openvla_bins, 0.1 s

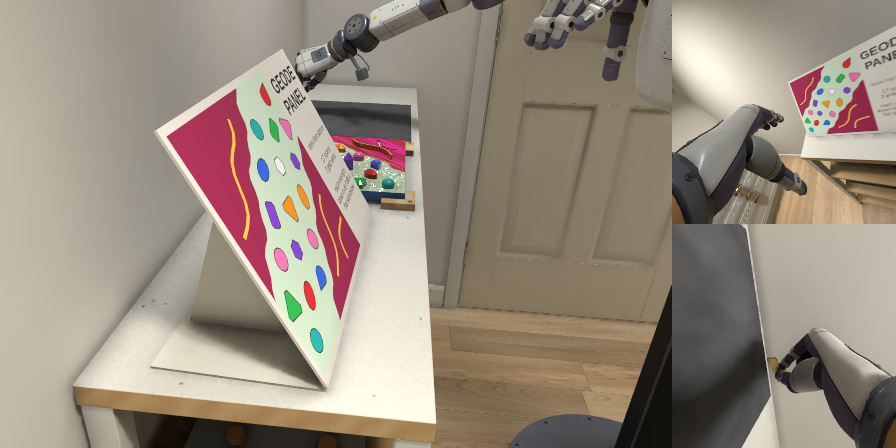R -85 -357 1456, -28 41 87, -93 11 -35, 0, tips 14 41 124, 16 53 126, 7 45 63, -10 41 57, -21 41 52. L 248 -176 566, -34 89 30, 86 16 49, 96, tips 15 12 123, 21 -106 124, 4 -106 125, -13 -107 122, -28 -104 102. Base. Camera 1257, 2 -89 -45

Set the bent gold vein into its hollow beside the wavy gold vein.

130 129 126 128 124 126 0 128 128 128 128 128 128 128 128 128 128 128 128 128 128 128 128 128 128 128 128 128 255 128 128 128 128 128 128 128 128 128 128 128 128 128 128 128 128 128 128
